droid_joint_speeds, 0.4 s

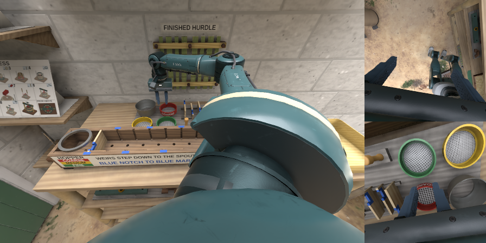R joints 90 72 -94 75 -89 86 -120, 465 -524 155, 0 0 -100, 84 54 0, 30. L joints 153 59 -114 100 -53 115 -138, 347 316 466, 0 0 -100, 0 -100 0, 110. Torso joints 449. Base. Head -59 42. Camera 72 -72 544, 38 -64 -67, -86 -51 0

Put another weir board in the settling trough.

[-0.17, 0.24, 0.03, -0.50, 0.06, -0.11, -0.74, 0.73, 0.00, 0.00, 0.00, 0.00, 0.00, 0.00, 0.00, 0.00, 0.000, 0.000, 0.000, 0.000, 0.00, 0.00]
